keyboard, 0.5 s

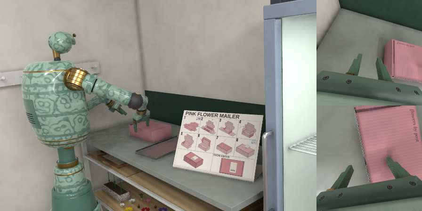R -159 551 2039, -9 92 38, 77 -17 61, 91. L -298 488 2245, 56 71 43, 61 0 -79, 38. Base. Camera 635, -2 20 98, 100 9 0

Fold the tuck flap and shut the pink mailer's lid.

R> d1 r25 s1 e1 x1 L> a2 r14 s6
